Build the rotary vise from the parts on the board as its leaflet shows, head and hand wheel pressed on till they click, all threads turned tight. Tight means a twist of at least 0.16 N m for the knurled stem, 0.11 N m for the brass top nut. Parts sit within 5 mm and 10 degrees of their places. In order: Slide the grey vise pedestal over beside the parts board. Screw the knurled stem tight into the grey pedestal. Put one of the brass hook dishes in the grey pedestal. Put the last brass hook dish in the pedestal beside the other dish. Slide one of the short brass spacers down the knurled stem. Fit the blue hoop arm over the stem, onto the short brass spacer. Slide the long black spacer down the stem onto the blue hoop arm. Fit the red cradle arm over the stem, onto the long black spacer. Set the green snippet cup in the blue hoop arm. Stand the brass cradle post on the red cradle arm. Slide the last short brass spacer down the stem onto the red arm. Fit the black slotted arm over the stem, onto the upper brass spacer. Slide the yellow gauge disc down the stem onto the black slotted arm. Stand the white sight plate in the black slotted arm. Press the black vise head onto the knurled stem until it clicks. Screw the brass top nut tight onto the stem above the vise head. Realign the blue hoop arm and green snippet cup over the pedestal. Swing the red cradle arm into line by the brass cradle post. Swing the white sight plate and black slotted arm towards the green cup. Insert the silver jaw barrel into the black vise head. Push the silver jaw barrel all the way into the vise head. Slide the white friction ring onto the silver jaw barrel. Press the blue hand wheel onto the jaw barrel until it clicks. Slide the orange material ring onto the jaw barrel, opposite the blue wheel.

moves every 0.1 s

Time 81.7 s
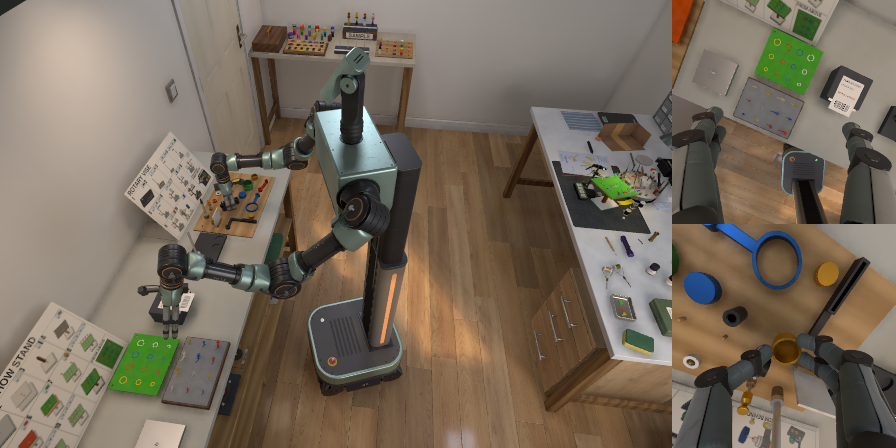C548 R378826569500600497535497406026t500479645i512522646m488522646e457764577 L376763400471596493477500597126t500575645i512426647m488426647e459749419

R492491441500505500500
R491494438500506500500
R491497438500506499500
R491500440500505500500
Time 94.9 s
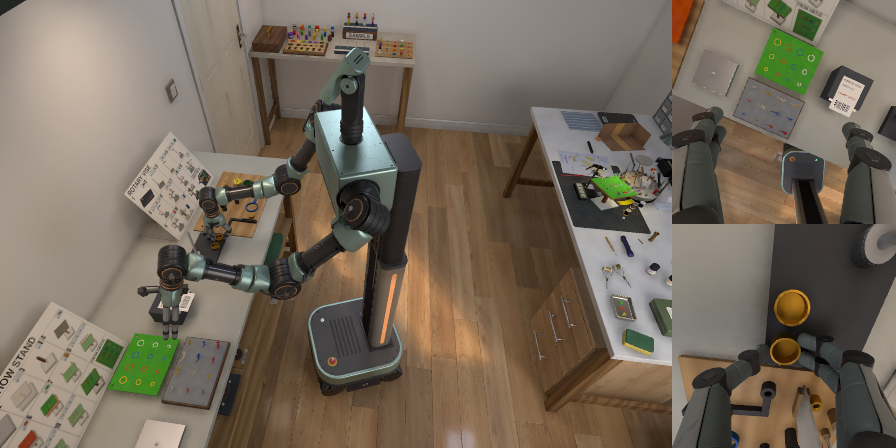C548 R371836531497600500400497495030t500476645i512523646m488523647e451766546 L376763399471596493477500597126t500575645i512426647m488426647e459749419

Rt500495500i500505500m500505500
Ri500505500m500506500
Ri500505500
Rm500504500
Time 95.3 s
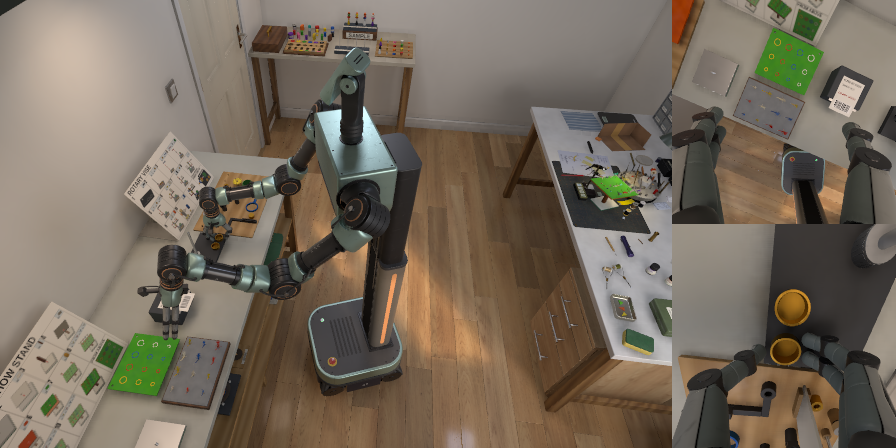C548 R371836531497600500400497495040t500471646i512528646m488528646e451767546 L376763399471596493477500597126t500575645i512426647m488426647e459749419

Rm500503500
hold
Ri500501501
hold
Rm500499500
R501494500m500498500
R501486500i500500501
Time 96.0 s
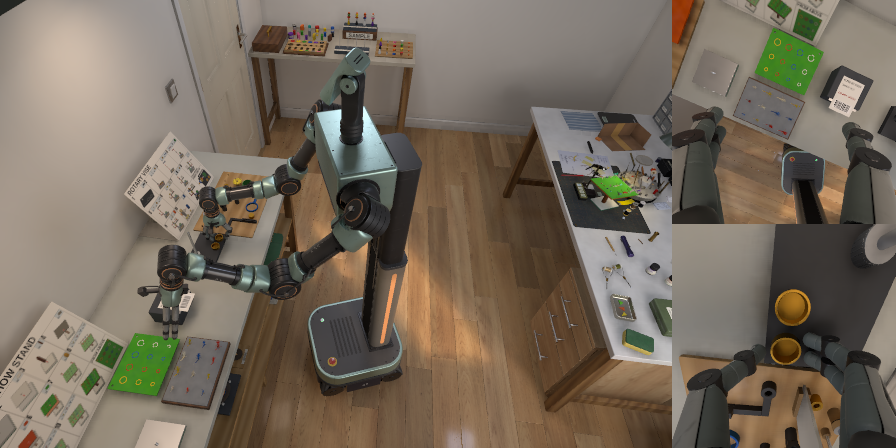C548 R371835531497600500400497495041t500471645i512529647m488530646e451767546 L376763399471596493477500597126t500575645i512426647m488426647e459749419

R500476507499496500500i500499500m500498500
R500468520497489501500
R499464534494481503500i500499499
R497464546493475505500
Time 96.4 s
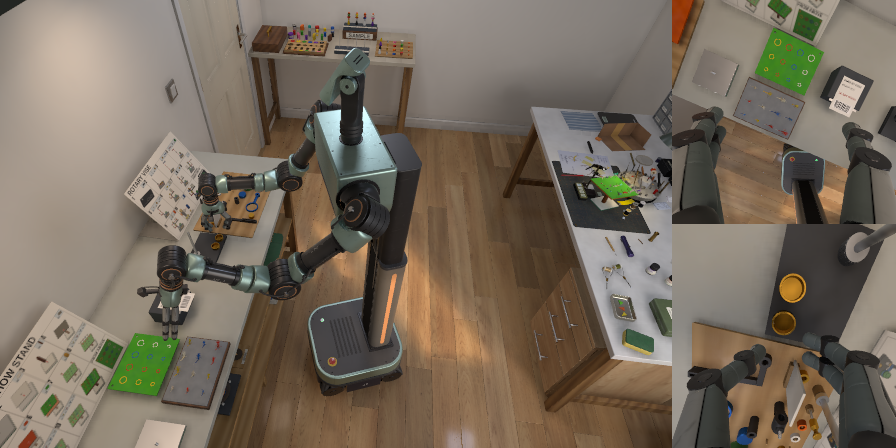C548 R371823539495600495402494480040t500471645i512528647m488528646e453767555 L376763399471596493477500597126t500575645i512426647m488426647e459749419

R496471555493471508500
R496482559494470511500
R495492562495470513500
R496501563497471515500
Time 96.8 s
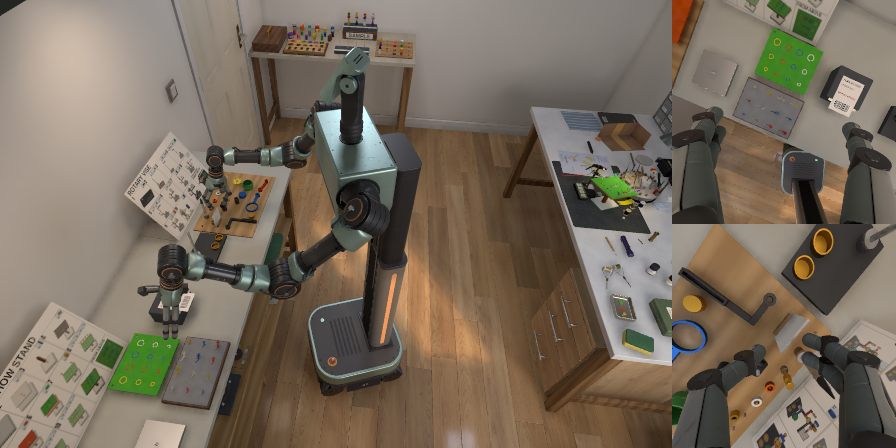C548 R368814563485597482422477442040t500471645i512528646m488528646e457761583 L376763400471596493477500597126t500575645i512426647m488426647e459749419

R496509562500473518500
R496513559503476519500
R496516559507477520500
R497518559510478521500
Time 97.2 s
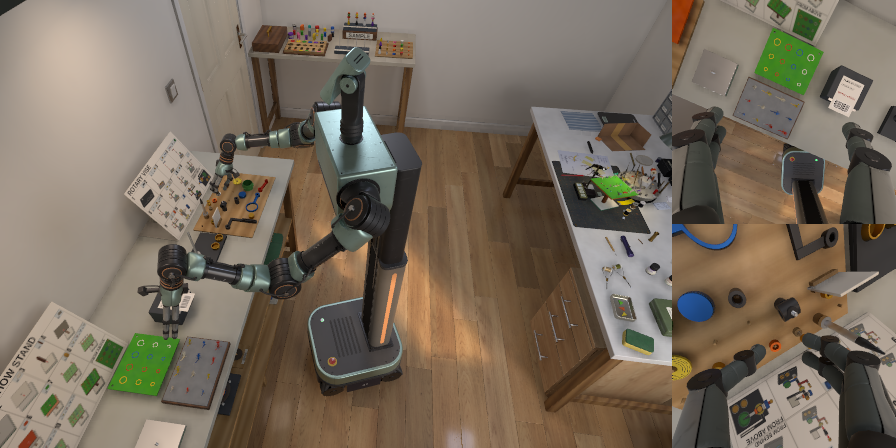C548 R366820590467591477458464417040t500471645i512528646m488528646e464752600 L376763400471596493477500597126t500575645i512426647m488426647e459749419

R497518555512481520500
R498517549513484518500
R499515540513488515500
R499512528511492511500
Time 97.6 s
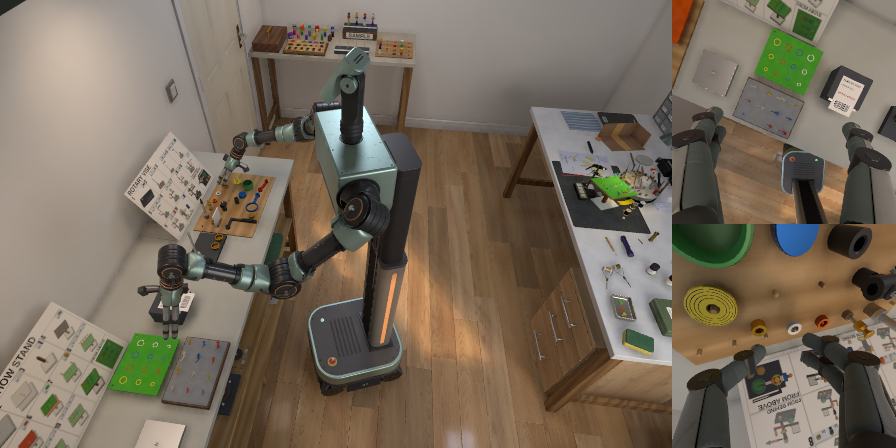C548 R364827612449584482489473404040t500471645i512528646m488528646e467750604 L376763400471596493477500597126t500575645i512426647m488426647e459749419

R500507515507495506500
R501502505
R501499500501500501500
hold
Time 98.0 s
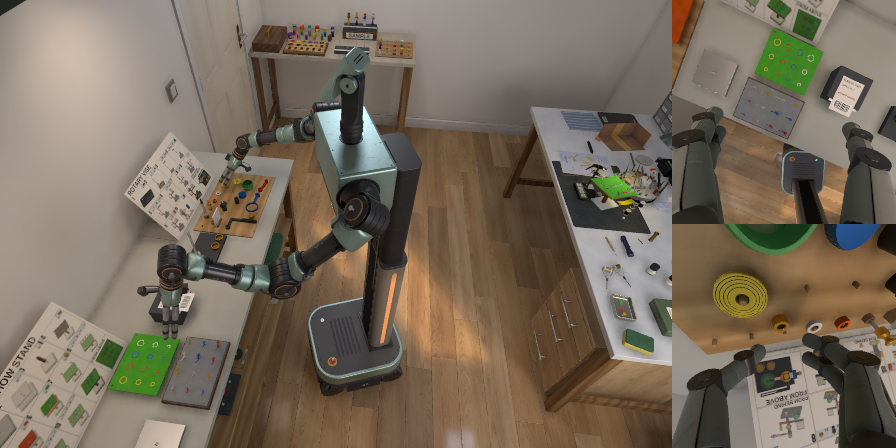C548 R364829617445582485494478403040t500471645i512528646m488528646e466750603 L376763399471596493477500597126t500575645i512426647m488426647e459749419

R502499499
R501503498t500505500i500495500m500496500
R499511496
R498515495m500496500
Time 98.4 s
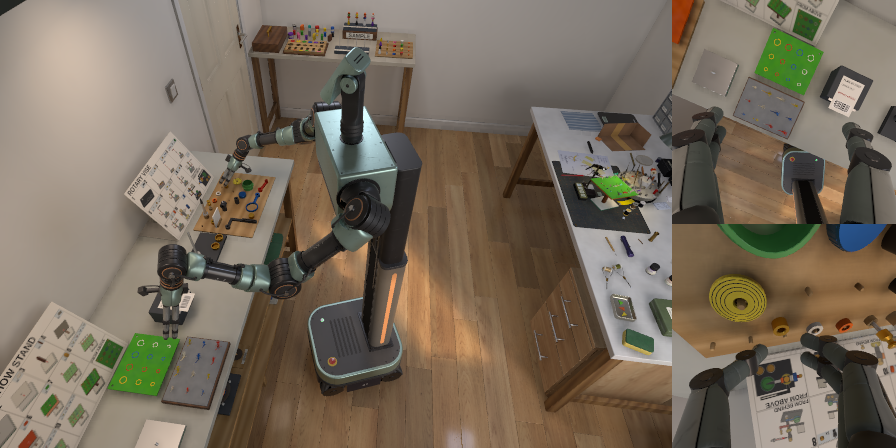C548 R363832616445582485494478403033t500474645i512525646m488525646e465752601 L376763400471596493477500597126t500575645i512426647m488426647e459749419

R499515497t500503499
R501511498t500501500
R502505499t500504499i500497499m500498499
Rt500507499i500494499m500495499
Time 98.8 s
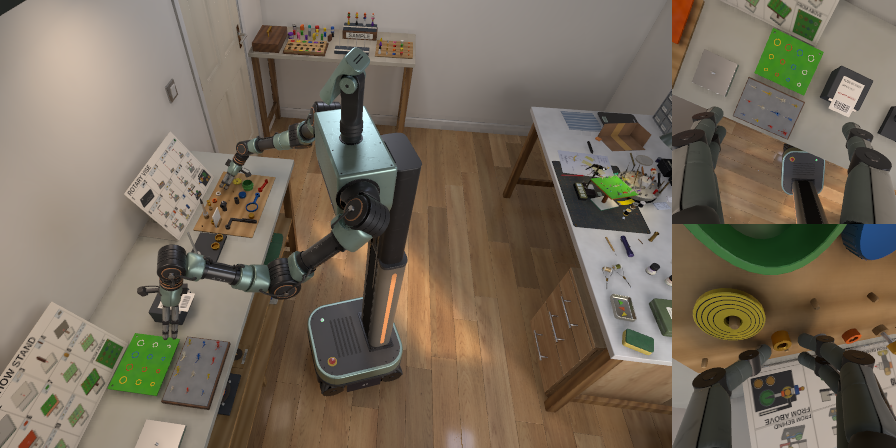C548 R363837616444582485494479402028t500478645i512523646m488523646e462753598 L376763399471596493477500597126t500575645i512426647m488426647e459749419

Rt500498501i500500501m500500501
Ri500502501m500501501
R501499499t500502502i500494501m500495501
Rt500502501i500491500m500489500
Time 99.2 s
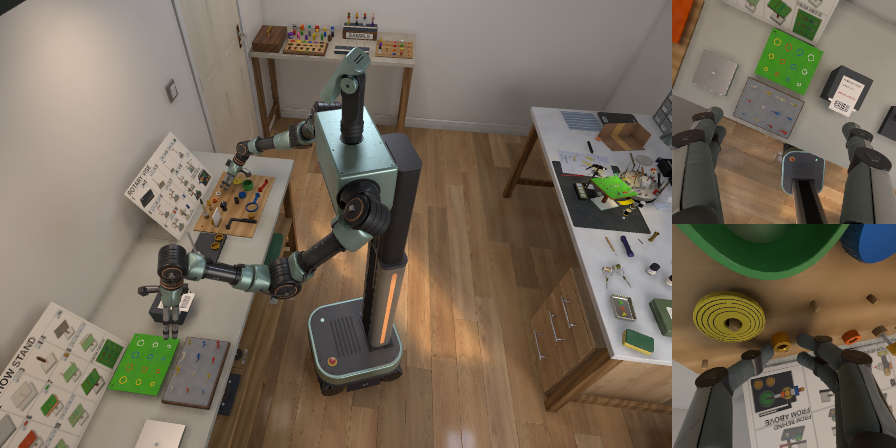C548 R363837615444582485494479402024t500480645i512521647m488521647e462753598 L376763399471596493477500597126t500575645i512426647m488426647e459749419

Rt500504501i500494500m500493500
Rt500505500i500494500m500494500
Rt500502499i500497499m500499499
Rt500506497i500493497m500495498
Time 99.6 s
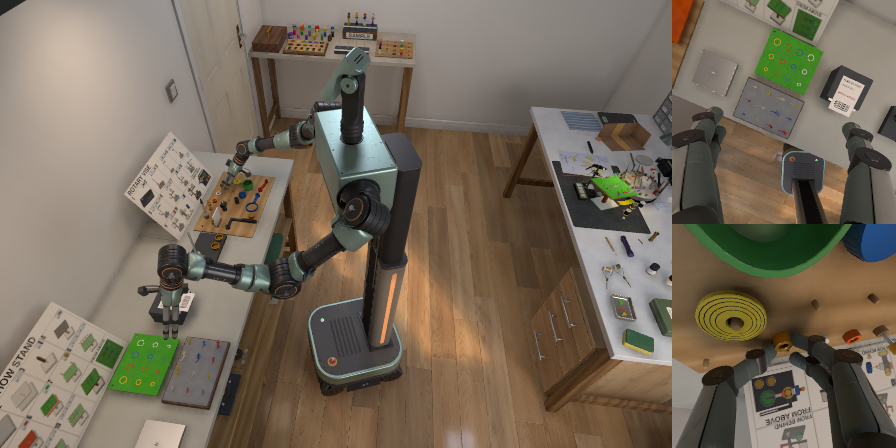C548 R363837616444582486494479402014t500483646i512515648m488513647e462753598 L376763400471596493477500597126t500575645i512426647m488426647e459749419

Rt500510495i500489495m500493496
Rt500512495m500492497
Rt500509497m500496499
Rt500504499i500492497m500502501
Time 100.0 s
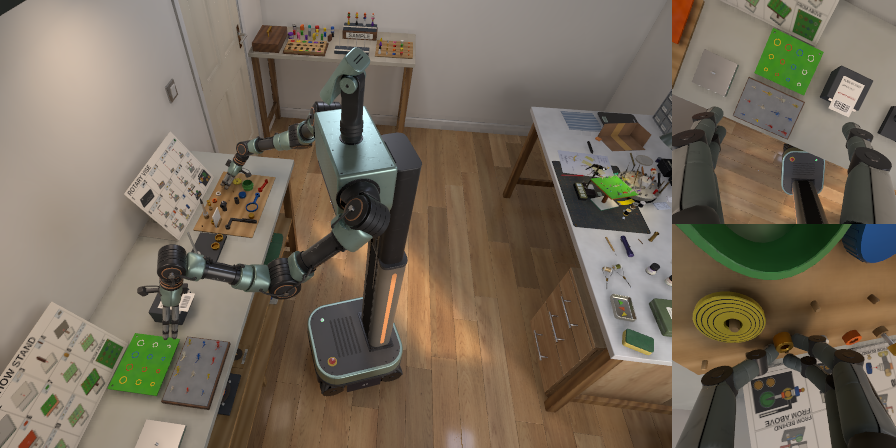C548 R363837615445582485494478403008t500486644i512516647m488506643e462753597 L376763399471596493477500597126t500575645i512426647m488426647e459749419

Rt500502500i500492498m500504502
hold
hold
hold
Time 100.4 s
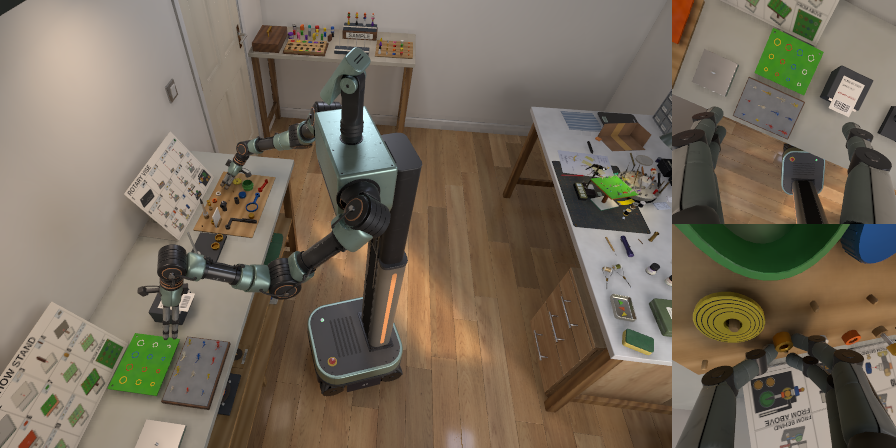C548 R363837615445582485494478403011t500485645i512515647m488509645e462753597 L376763399471596493477500597126t500575645i512426647m488426647e459749419

R501494500t500505498i500491497m500499499
R501485500t500507497i500490496m500498499
R500475493500499500500t500504499i500493498m500501500
R500469479500497500500t500503499
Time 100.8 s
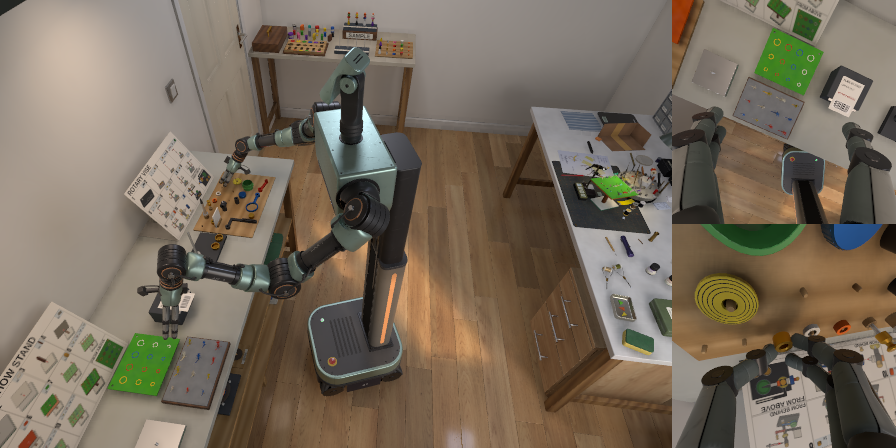C548 R362830614445582485495479402010t500484645i512515647m488509645e465752601 L376763400471596493477500597126t500575645i512426647m488426647e459749419

R499467464500496500500
R497467451500496500500
R496470445500496500500
R496472442499495500500
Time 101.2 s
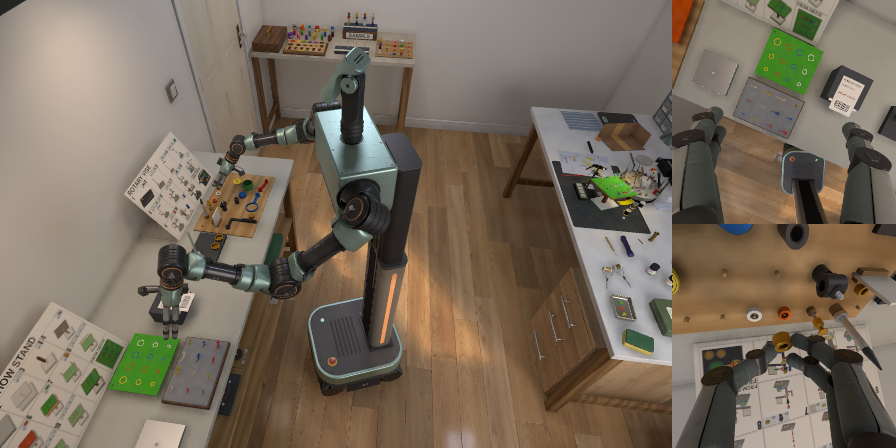C548 R361817593446582482501479402011t500484645i512515647m488510645e470751604 L376763399471596493477500597126t500575645i512426647m488426647e459749419

R496474442499494500500t500505498m500499500
R496474441500494500500
R496475441500494500500
R496475441500494500500
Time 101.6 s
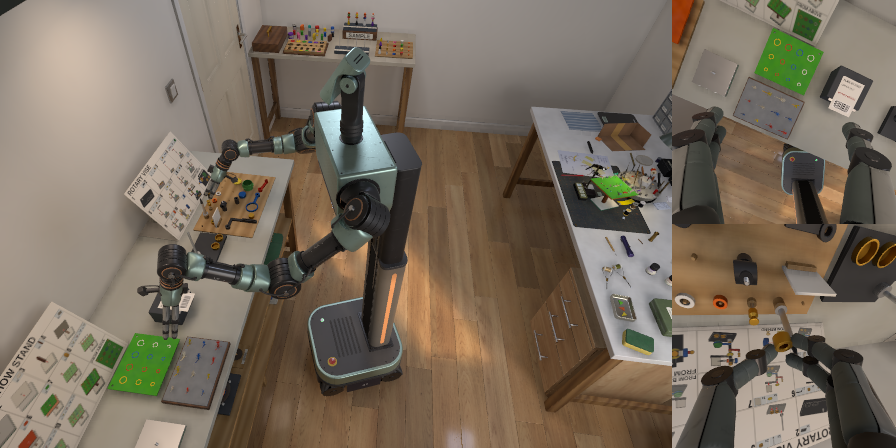C548 R358807567448582477509479403010t500484645i512515647m488509645e468758596 L376763400471596493477500597126t500575645i512426647m488426647e459749419

R496476441500493500500
R496477441499493500500
R495478441499494500500
R495478439500494501500
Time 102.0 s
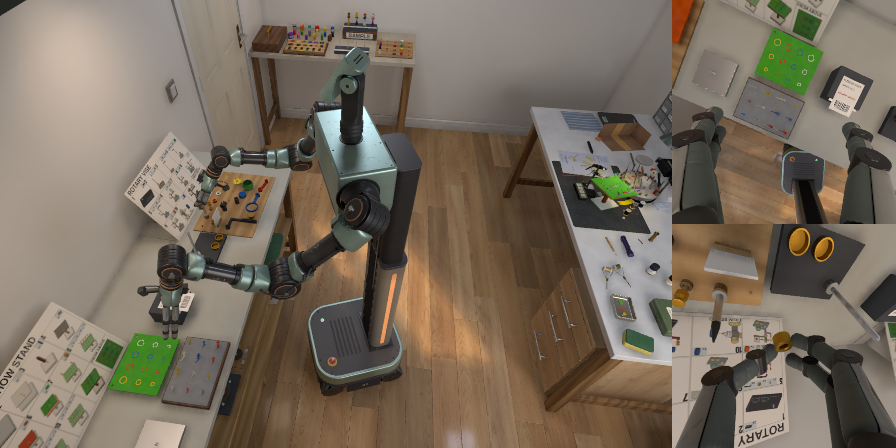C548 R355798542450582472518478404010t500484645i512515647m488509645e462765579 L376763399471596493477500597126t500575645i512426647m488426647e459749419

R496479439500494500500
R496480439500495500500
R496484441500495500500
R497489447500496500500t500504499i500492497
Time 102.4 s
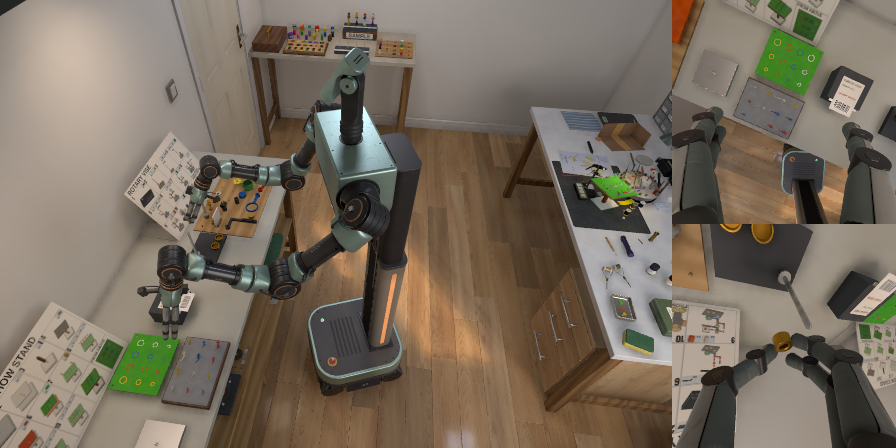C548 R353791516453582468526479406010t500484645i512515647m488509645e455768555 L376763399471596493477500597126t500575645i512426647m488426647e459749419

R498496459500497500500
R499506478
R501510492
R501505499
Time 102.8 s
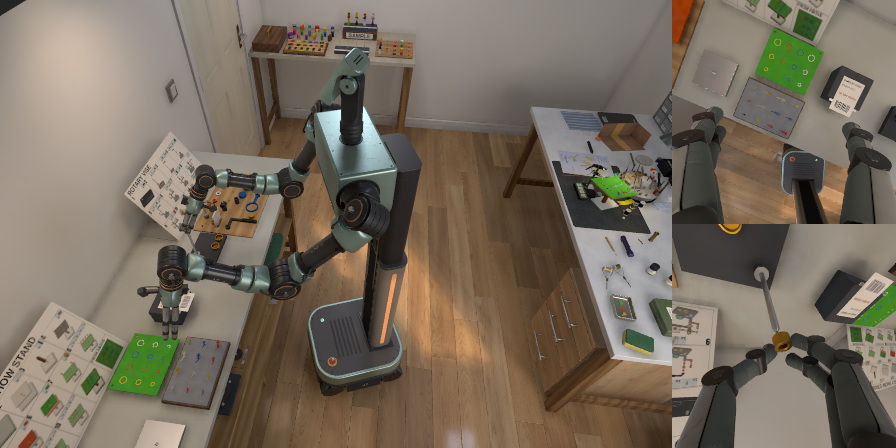C548 R352793507453582468527479406011t500484645i512515647m488509645e454768543 L376763399471596493477500597126t500575645i512426647m488426647e459749419

hold
hold
hold
R500502501499499499500
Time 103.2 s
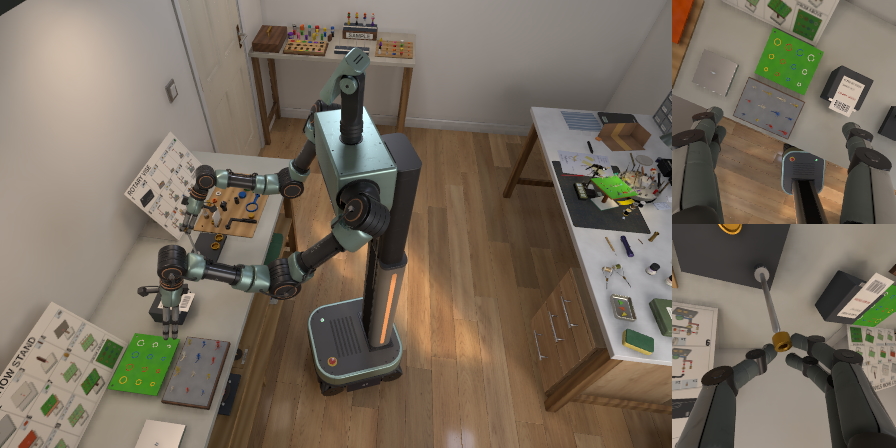C548 R352793507453582467528479406011t500484645i512515647m488509645e454768543 L376763399471596493477500597126t500575645i512426647m488426647e459749419

R500504502498499498500
R500505503
R501505501
hold
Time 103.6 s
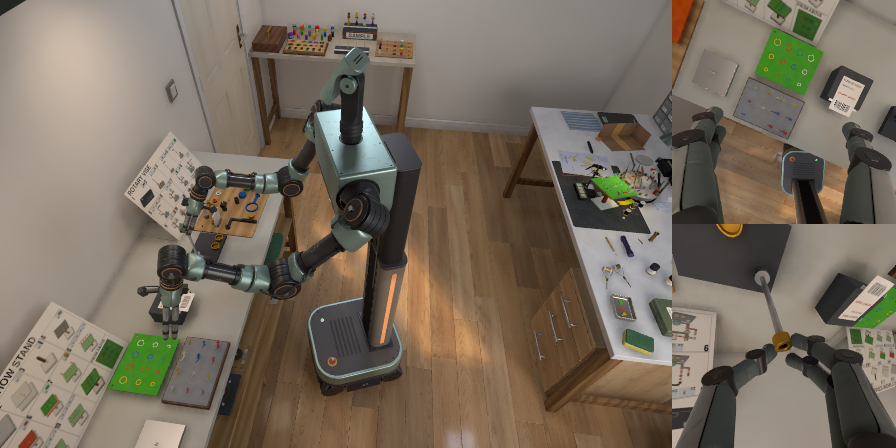C548 R352796507455582466528477407011t500484645i512515647m488509645e453768545 L376763399471596493477500597126t500575645i512426647m488426647e459749419

R502500500
hold
R501499500
R501500500
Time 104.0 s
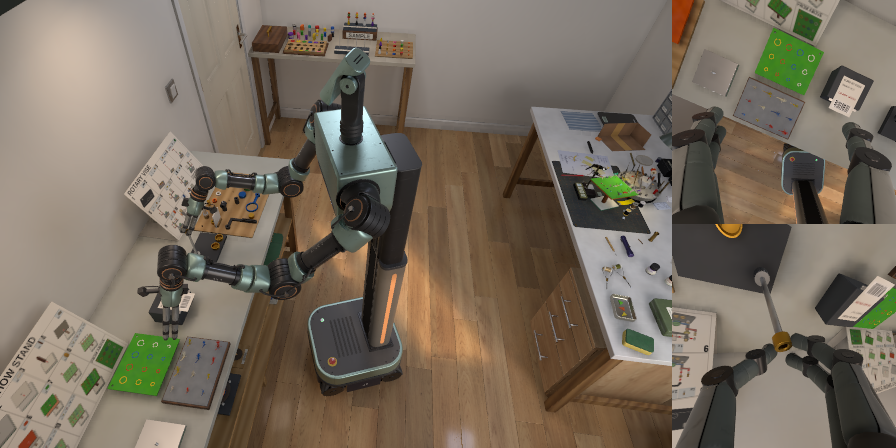C548 R352796507455582466528477407011t500484645i512515647m488509645e453768545 L376763399471596493477500597126t500575645i512426647m488426647e459749419

R501506500
R501515500
R501526500
R501534500
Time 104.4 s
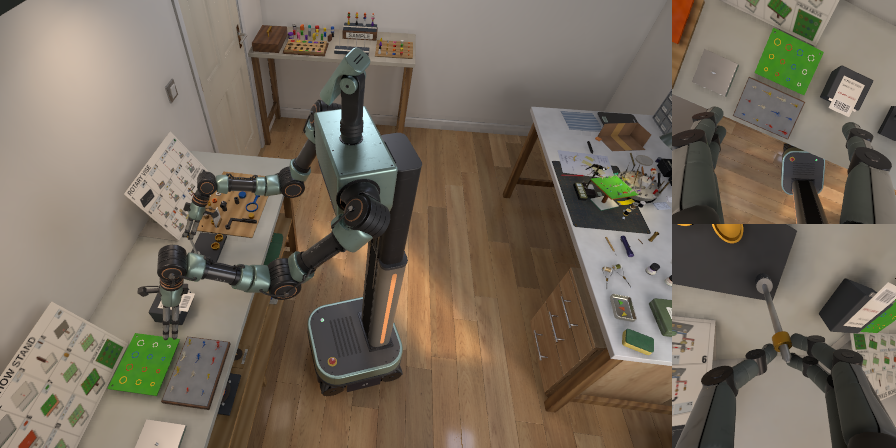C548 R352805507455583466528477407011t500484645i512515647m488509645e455768545 L376763399471596493477500597126t500575645i512426647m488426647e459749419

R501539500
R501539500
R501538500
R501537500
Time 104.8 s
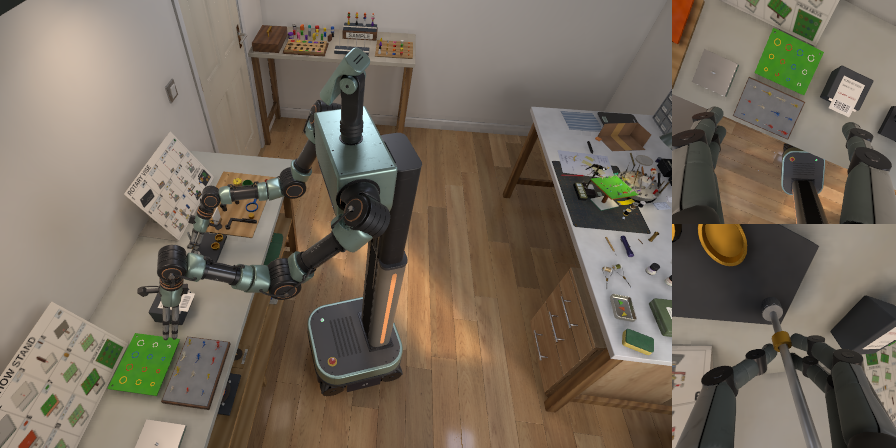C548 R352822507455583466528477407011t500484645i512514647m488509645e456769544 L376763399471596493477500597126t500575645i512426647m488426647e459749419

R501530500t500505498
R502523501
R501511501t500506498i500492497m500499500
R501502500t500505498i500493497m500500501
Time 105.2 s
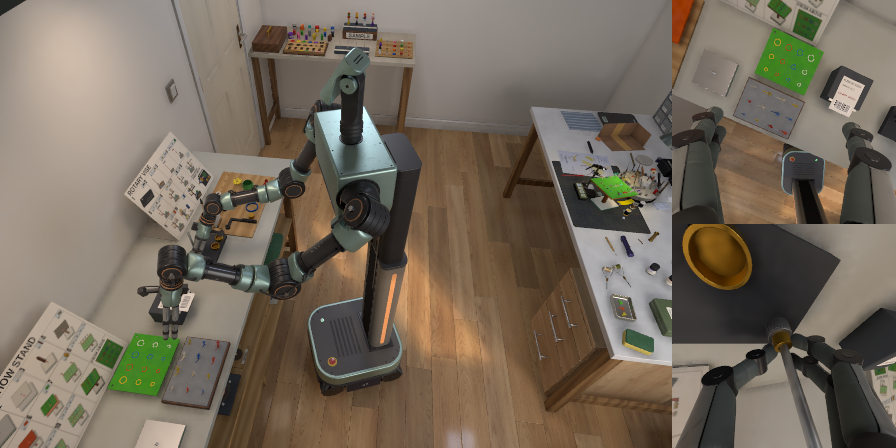C548 R352830507455582466528476407010t500484645i512515647m488508645e455769544 L376763399471596493477500597126t500575645i512426647m488426647e459749419

Ri500492497m500499500
Rt500506498i500491497
Rt500503499i500495498m500500499
Rt500501500i500498500m500501500
Rt500499500i500501500
Rt500498500i500502500m500503501
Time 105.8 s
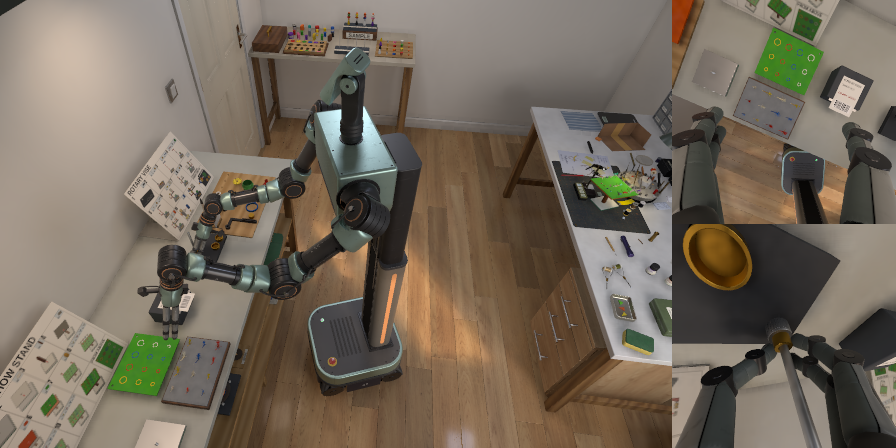C548 R352830507455582466528477407012t500483645i512516647m488509645e455769544 L376763399471596493477500597126t500575645i512426647m488426647e459749419

Rt500497500i500503500m500504501
Rt500496500i500504500m500505501
Rt500492500i500507500m500512501
Rt500495500
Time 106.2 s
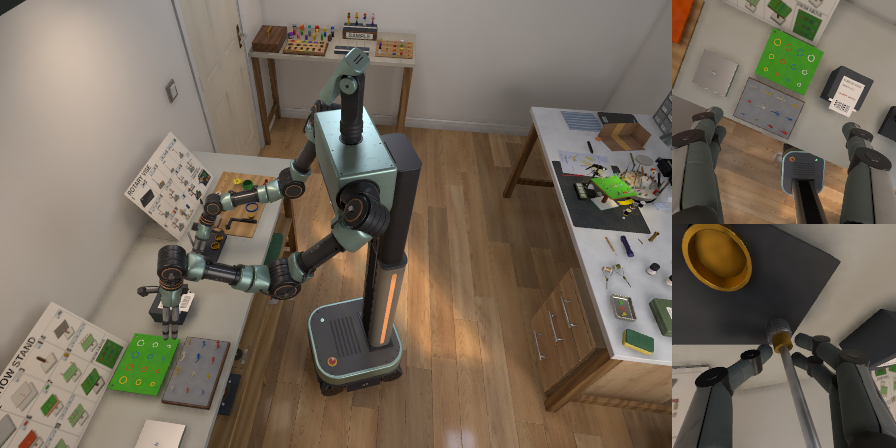C548 R352831507455582466528477407025t500477645i512521647m488517646e455769544 L376763399471596493477500597126t500575645i512426647m488426647e459749419

Rm500509500
Rt500499500
Rm500502500
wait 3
R502498501
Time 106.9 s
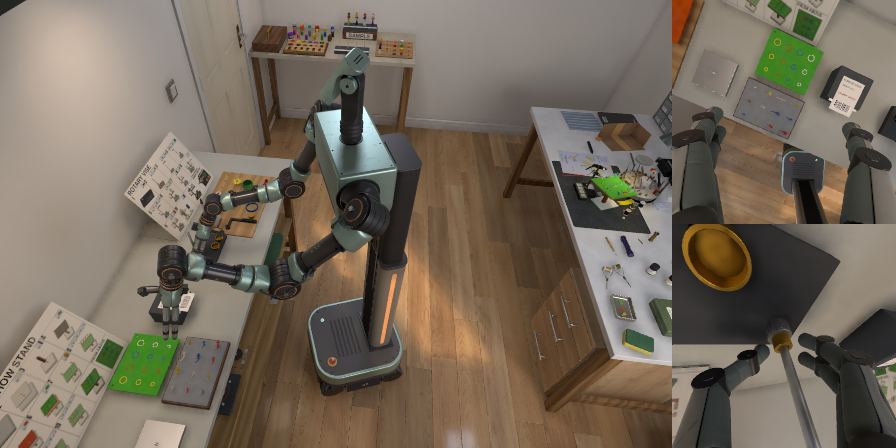C548 R352831507455582466528477407031t500475645i512524647m488523646e455769544 L376763399471596493477500597126t500575645i512426647m488426647e459749419

R508493502
R515486503500501500500
R523478506500506500500
R531473510500512500500
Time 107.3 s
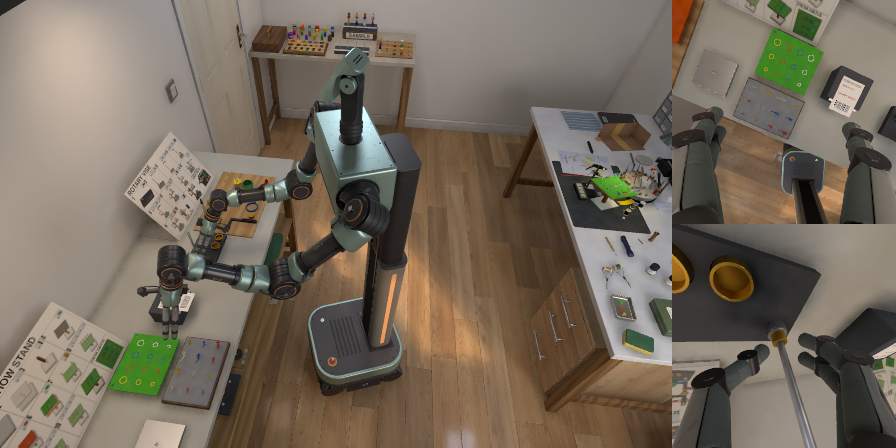C548 R359824509453583469522477405031t500475645i512524647m488523646e462772545 L376763399471596493477500597126t500575645i512426647m488426647e459749419

R538475522500522500500
R540480533500530500500
R536487540500534500500
R530494542501536500500
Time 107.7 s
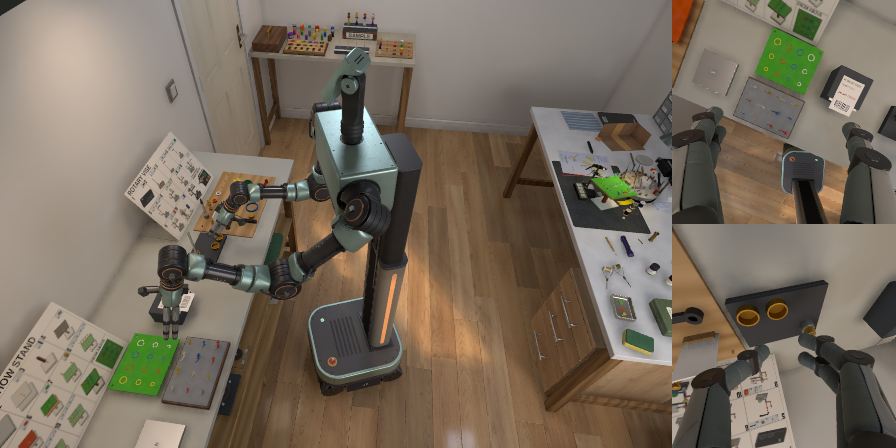C548 R375816524444582492480477405031t500475645i512524647m488523646e482777547 L376763399471596493477500597126t500575645i512426647m488426647e459749419

R525500542501537500500
R522502542501537500500
R520504543501537500500
R518505542501536500500
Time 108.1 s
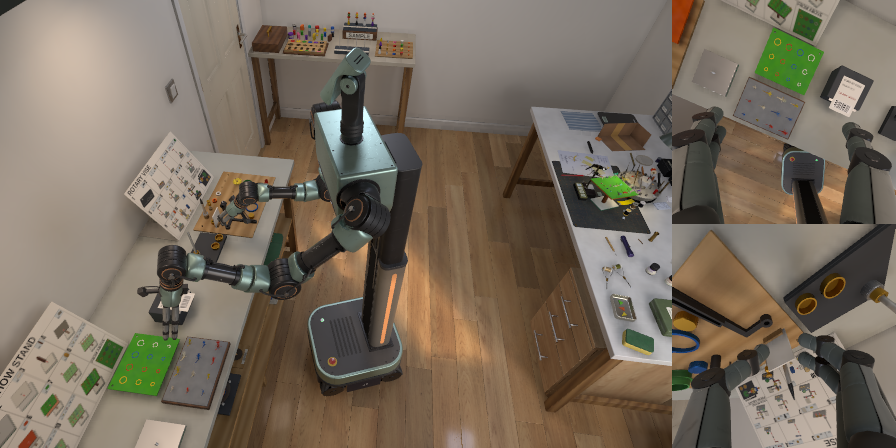C548 R384817543448583523433477429031t500475645i512524647m488523646e491777548 L376763399471596493477500597126t500575645i512426647m488426647e459749419

R518507542501536500500
R517507541501536499500
R516507542501537499500
R514507542501536499500
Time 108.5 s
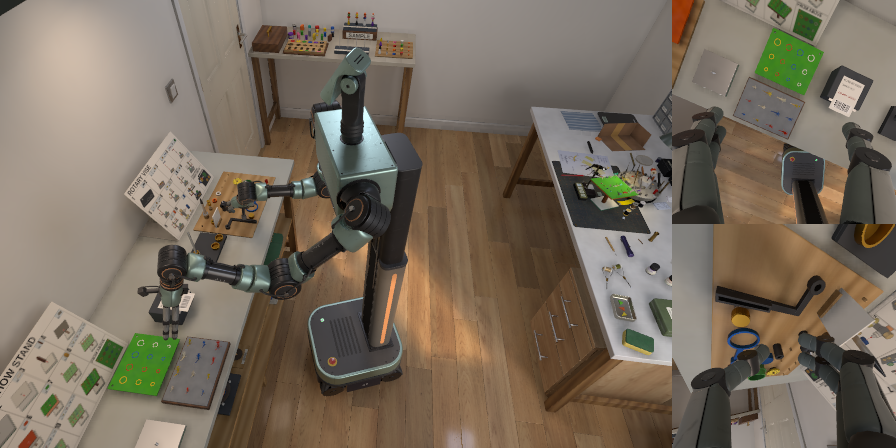C548 R392821562468583547406479474031t500475645i512524647m488523646e489777552 L376763399471596493477500597126t500575645i512426647m488426647e459749419

R514508543501535500500
R515509544500535500500
R516510547500535499500
R516511549500536499500
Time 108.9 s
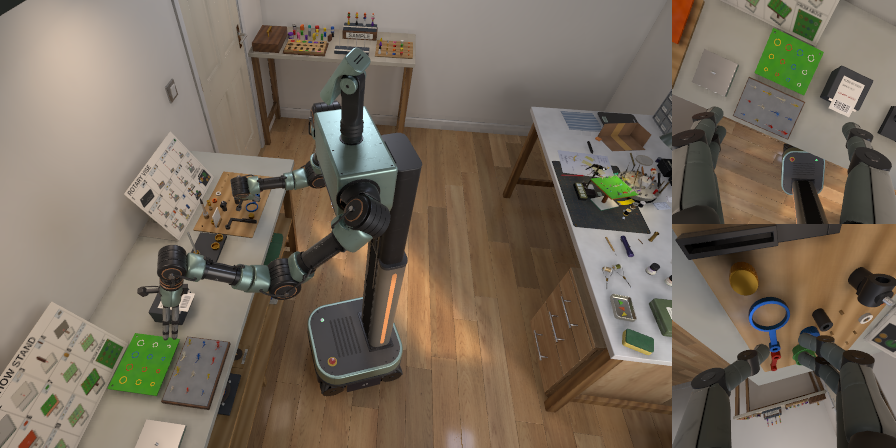C548 R399825582497582557405479525031t500475645i512524647m488523646e480775564 L376763399471596493477500597126t500575645i512426647m488426647e459749419

R514510548500533500500
R513509543500528500500
R511507533500521500500
R507504520500514500500
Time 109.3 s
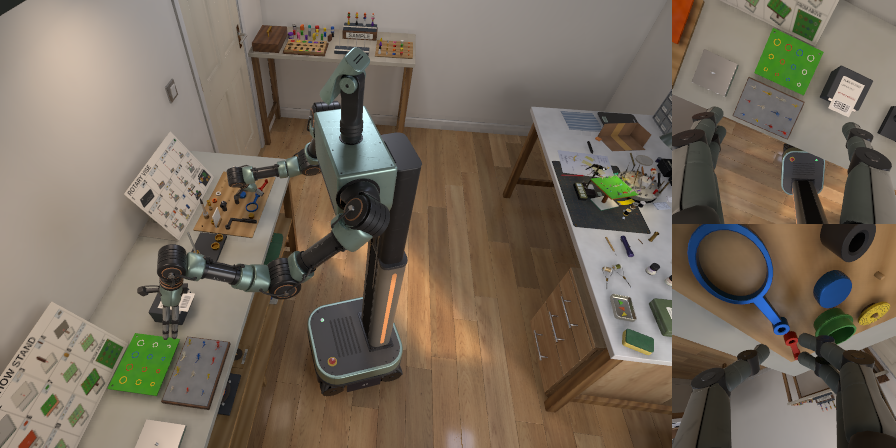C548 R404829598518582554421480558031t500475645i512524647m488523646e472770577 L376763400471596493477500597126t500575645i512426647m488426647e459749419

R504501510500508500500
hold
hold
hold
hold
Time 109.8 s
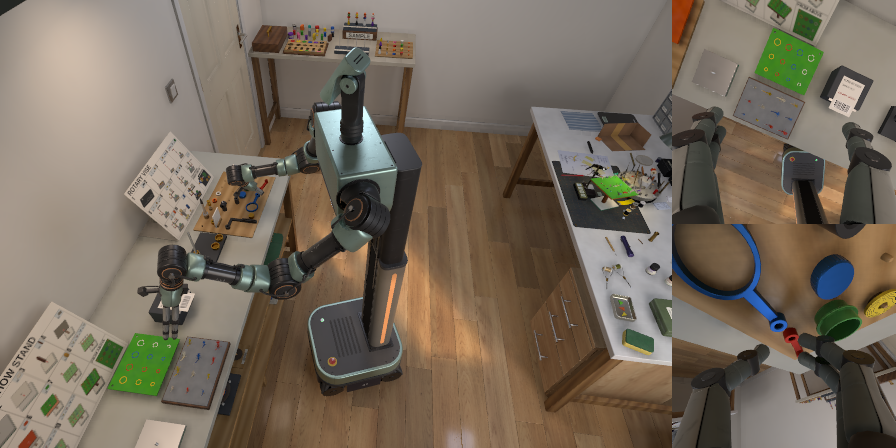C548 R405830600521582553424480562031t500475645i512524647m488523646e471768579 L376763399471596493477500597126t500575645i512426647m488426647e459749419

hold
R501507499500499500500
R500514499
R500516499
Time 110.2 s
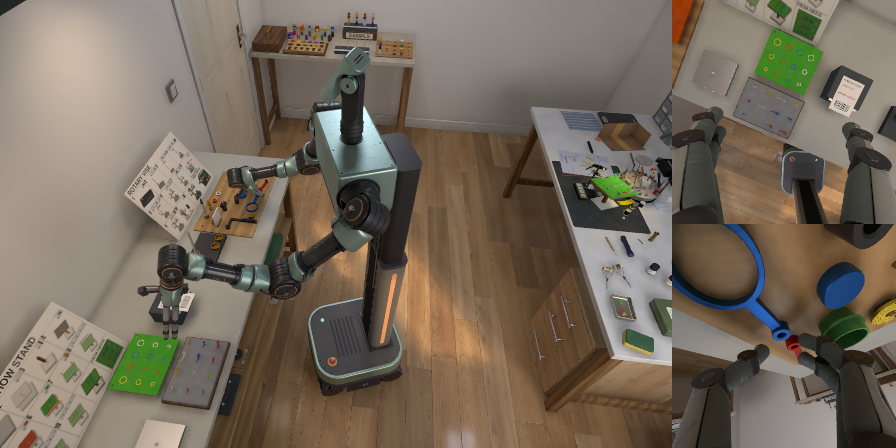C548 R404834600521582553423480561031t500475645i512524647m488523646e470769577 L376763399471596493477500597126t500575645i512426647m488426647e459749419

R500514499
R501508499
R502502500
hold
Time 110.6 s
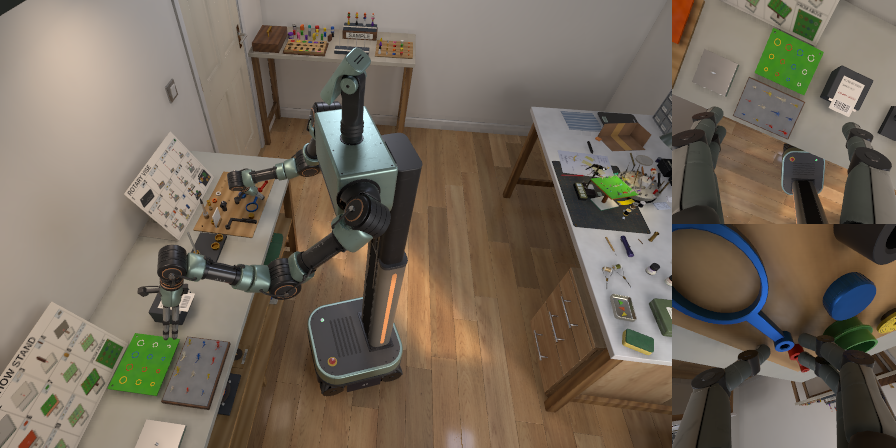C548 R404837599521582553423480561030t500476645i512524647m488523646e469769575 L376763399471596493477500597126t500575645i512426647m488426647e459749419

hold
Rt500503501i500495500m500497501
Rt500510501i500488500m500489501
Rt500504499i500495499m500496499
Rt500513495i500489496m500489496
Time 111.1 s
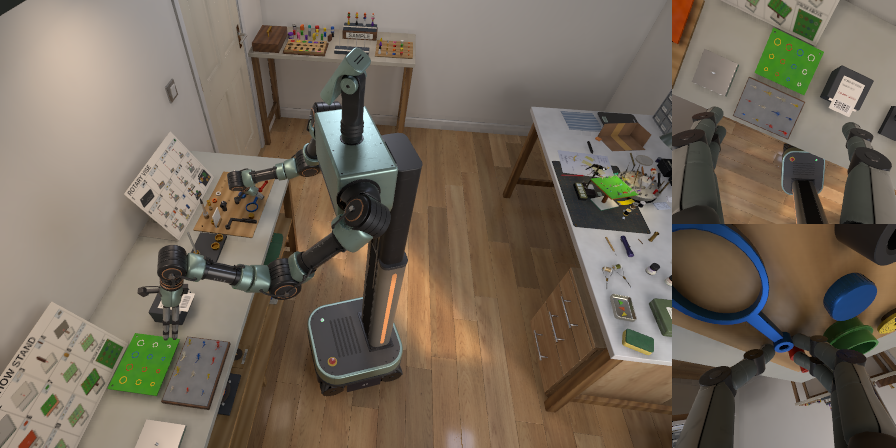C548 R404837599521582553423480561018t500482646i512517647m488517647e469769575 L376763399471596493477500597126t500575645i512426647m488426647e459749419

Rt500519491i500484493m500485493
Rt500518493i500485495m500487496
Rt500508498i500489497m500497500
Rt500503500i500489497m500504503
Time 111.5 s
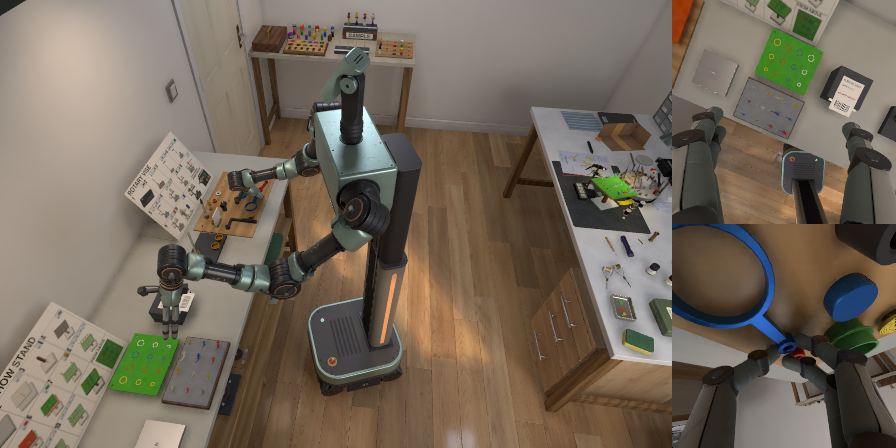C548 R404837600520582553423480561007t500487643i512519647m488505642e470769575 L376763399471596493477500597126t500575645i512426647m488426647e459749419

Ri500487496
Rt500505499i500487496m500502501
Rt500507498
hold
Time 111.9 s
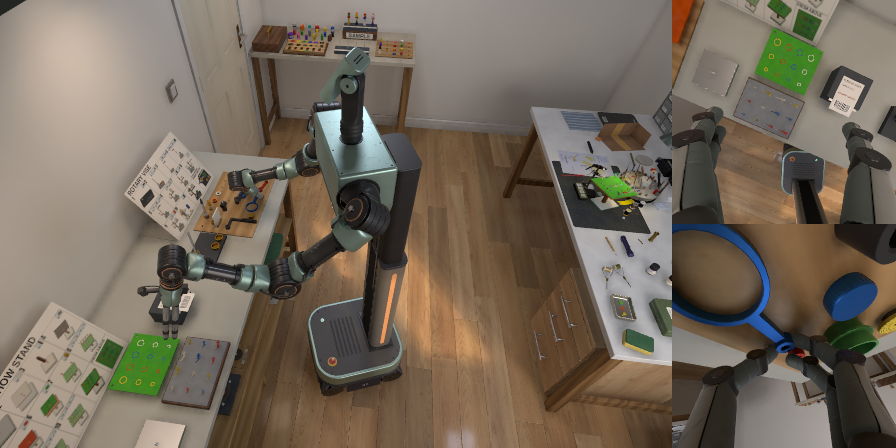C548 R404837600520582553423480561011t500485645i512517647m488509644e470769575 L376763399471596493477500597126t500575645i512426647m488426647e459749419

R501498500
R501490500
R500481498500498500500t500507497
R497475491500491500500i500489496
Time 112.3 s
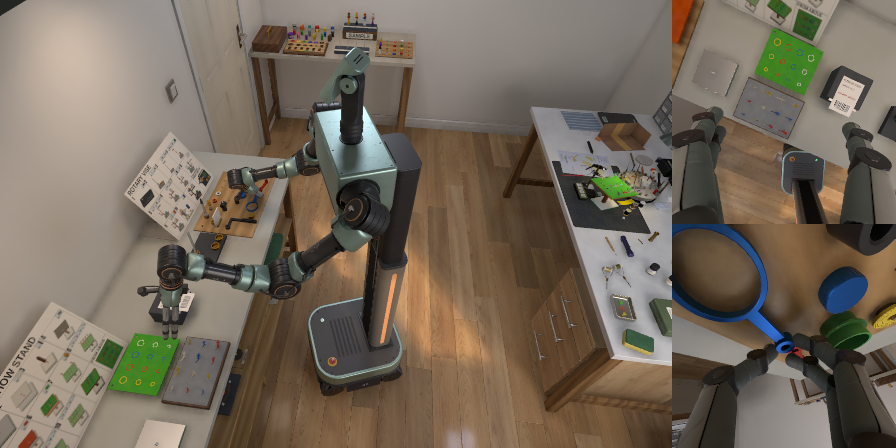C548 R404833599520582553423480560010t500485645i512517647m488509644e471769577 L376763399471596493477500597126t500575645i512426647m488426647e459749419

R493472482500482500500t500506498
R489473472500474500500
R485474465501469500500
R483477463501466500500t500508497i500488496m500499500
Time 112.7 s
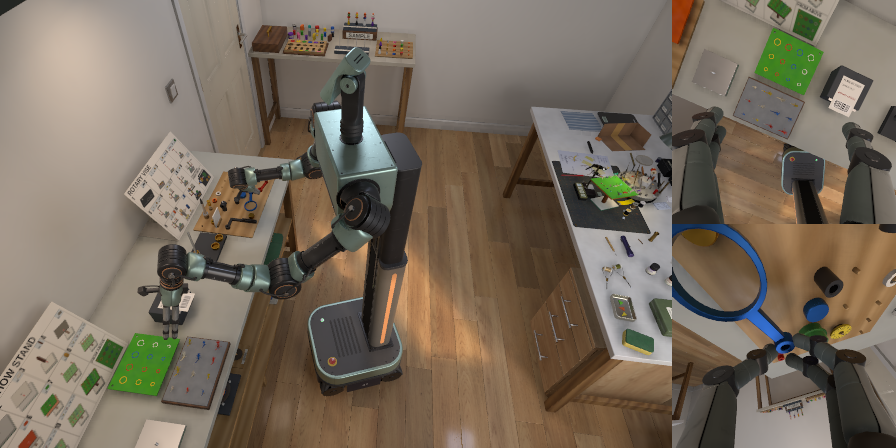C548 R399822589500582557406480529011t500485645i512517647m488509644e477772573 L376763399471596493477500597126t500575645i512426647m488426647e459749419

R483479464500466500500t500506497i500489496m500501500
R484481466500467499500t500508497i500488496m500499500
R484482467500466500500t500506498i500489497m500501500
R485484469500465500500
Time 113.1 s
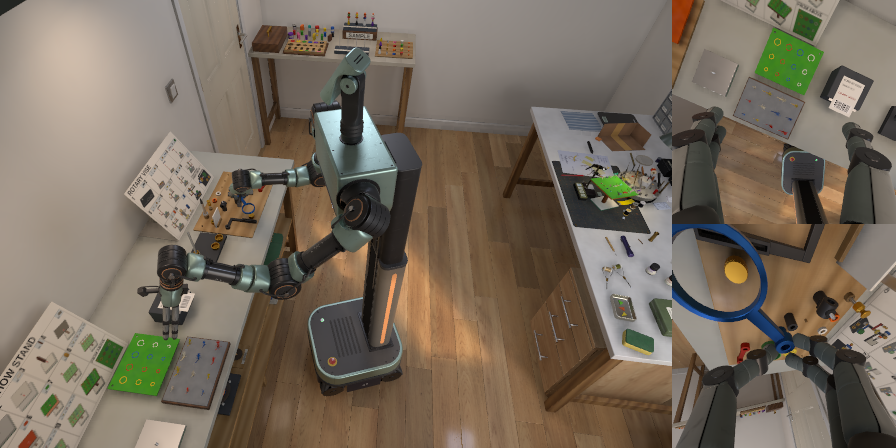C548 R390814573473582550404480480010t500485645i512517647m488508644e483775565 L376763399471596493477500597126t500575645i512426647m488426647e459749419

R485484470500466500500t500507497i500488496m500499500
R485484470500466500500i500489496m500500501
R485485470500466500500t500506497
R485486471500466500500t500507498m500500499
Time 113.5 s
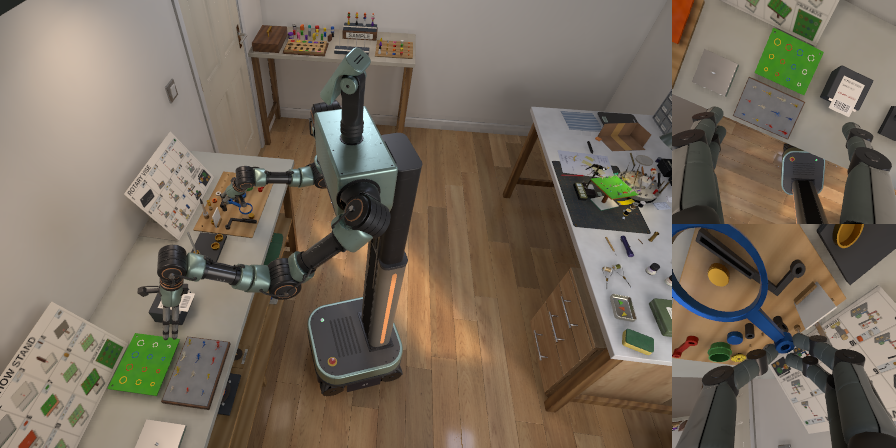C548 R382808560452582530426481435011t500485645i512517647m488509645e485775565 L376763399471596493477500597126t500575645i512426647m488426647e459749419

R485485471499466500500t500506498m500500499
R485485471499466500500t500507497i500488496m500499499
R484486472499466500500t500510496i500487495m500498499
R484486471500466500500t500512496i500485495m500497499
